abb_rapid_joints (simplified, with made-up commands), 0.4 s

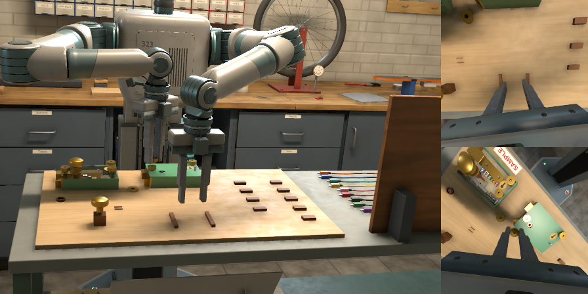R joints 88 28 -87 121 -91 93 -124, 486 -75 982, 0 -1 -100, -60 80 -1, 24. L joints 100 7 -113 71 -73 73 -114, 693 -4 948, 0 -1 -100, -11 99 0, 43. Torso joints 721. Base. Camera 2021 -291 1481, -93 24 -28, 23 97 7
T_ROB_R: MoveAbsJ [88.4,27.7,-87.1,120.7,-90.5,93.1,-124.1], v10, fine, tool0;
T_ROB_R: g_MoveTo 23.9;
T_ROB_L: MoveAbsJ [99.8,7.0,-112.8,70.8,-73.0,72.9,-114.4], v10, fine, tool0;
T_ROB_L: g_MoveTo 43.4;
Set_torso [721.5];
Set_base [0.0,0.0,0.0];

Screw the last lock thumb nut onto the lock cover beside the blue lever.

T_ROB_R: MoveAbsJ [88.5,12.0,-87.3,116.1,-90.4,93.1,-143.8], v300, fine, tool0;
T_ROB_R: g_MoveTo 13.9;
T_ROB_L: MoveAbsJ [100.1,6.9,-112.9,71.1,-73.2,73.0,-114.0], v10, fine, tool0;
Set_torso [720.0];
Set_base [0.1,-0.2,0.0];
